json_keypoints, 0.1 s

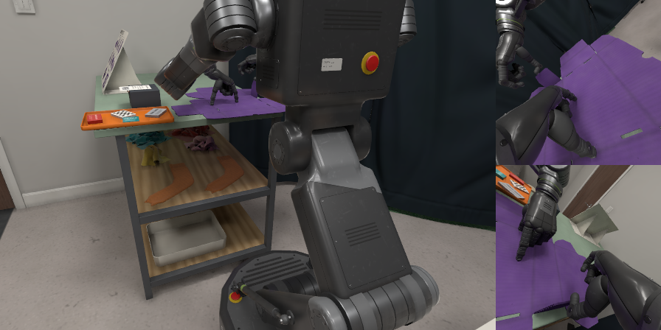R 669 -87 903, 23 23 -95, 47 83 31, 29, tips 16 16 107, 16 77 107, 6 44 74, -10 40 66, -21 39 59. L 568 59 833, 1 -1 -100, -11 99 -1, 70, tips 15 12 122, 15 -101 125, 6 -43 74, -10 -40 66, -21 -39 60. Base. Camera -611 444 1148, 83 -35 -44, -38 -93 2
{"right": {"points": [641.8, -114.1, 1016.9, 657.9, -107.0, 895.6, 681.0, -66.3, 911.1], "thumb": [15.9, 16.1, 106.8], "index": [16.2, 77.1, 107.1], "middle": [6.1, 43.7, 74.1], "ring": [-9.7, 40.4, 65.8], "little": [-21.4, 39.1, 59.5]}, "left": {"points": [567.5, 60.1, 953.5, 563.5, 103.2, 832.9, 573.2, 13.9, 834.1], "thumb": [15.0, 12.4, 122.5], "index": [15.3, -101.5, 124.6], "middle": [6.0, -43.4, 74.4], "ring": [-9.8, -40.5, 65.8], "little": [-21.5, -39.2, 59.6]}, "base": [0.0, 0.0, 0.000]}

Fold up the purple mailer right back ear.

{"right": {"points": [642.0, -114.4, 1015.7, 657.9, -107.4, 894.4, 681.1, -66.6, 909.8], "thumb": [16.1, 16.3, 106.4], "index": [16.2, 77.2, 107.2], "middle": [6.1, 43.8, 74.4], "ring": [-9.7, 40.5, 66.5], "little": [-21.2, 39.1, 59.9]}, "left": {"points": [567.3, 61.7, 941.3, 563.4, 99.0, 821.3, 571.5, 24.7, 821.2], "thumb": [12.9, 7.2, 123.3], "index": [16.1, -90.8, 127.6], "middle": [5.9, -43.5, 73.9], "ring": [-9.9, -40.6, 65.4], "little": [-21.1, -39.2, 59.2]}, "base": [0.0, 0.1, 0.000]}
